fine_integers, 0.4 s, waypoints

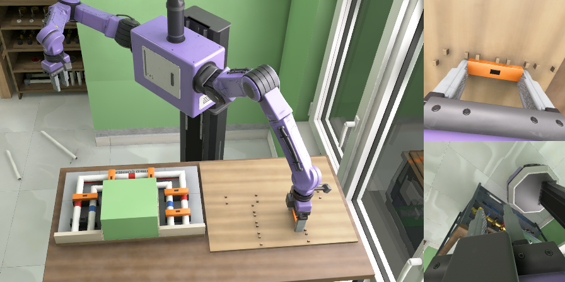R 384 -289 203, 0 -1 -100, -99 -11 1, 31. L 145 674 23, 0 0 -100, 67 74 0, 81. Base. Camera 1131 1102 1349, -56 -46 -69, -67 74 4
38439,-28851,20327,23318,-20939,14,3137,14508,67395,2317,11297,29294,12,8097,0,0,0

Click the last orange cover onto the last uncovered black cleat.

38457,-28860,20316,23317,-20937,13,3137,14560,67390,4446,11292,29298,10,7068,1,0,-3
